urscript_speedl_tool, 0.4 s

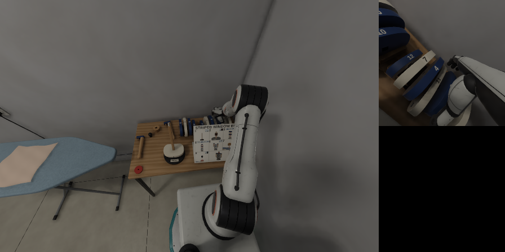R 257 839 739, 14 99 -6, -24 9 97, 136, tips 21 -50 151, 30 182 151, 6 182 152, -18 183 146, -44 178 118. Base. Camera 920, 0 77 64, 100 0 0

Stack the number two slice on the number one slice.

speedl(in_tool([0.003, 0.001, 0.035, 0.00, 0.00, 0.00]), a=5)
rq_move(1)
set_thumb([0.000, 0.000, 0.000])
set_index([0.000, 0.000, 0.000])
set_middle([0.000, 0.000, 0.000])
set_ring([0.000, 0.000, 0.000])
set_little([0.000, 0.000, 0.000])
set_base([0.000, 0.000, 0.000])
